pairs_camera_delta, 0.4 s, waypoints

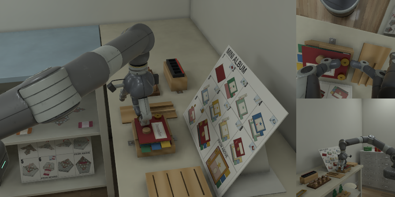R -26 64 1225, 3 85 52, -31 -49 82, 25, tips 0 -26 157, 30 124 157, 0 23 160, -30 122 159. Base. Camera 746, -3 -86 -52

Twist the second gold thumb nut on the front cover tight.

rotation rx=-1.4 ry=-38.1 rz=-23.3 grip=+1 thumb thumb_x=+0 thumb_y=+0 thumb_z=+0 index index_x=+0 index_y=+0 index_z=+0 middle middle_x=+0 middle_y=+0 middle_z=+0 ring ring_x=+0 ring_y=+3 ring_z=-3 | base forward=-1 left=+0 turn_left=+0.0
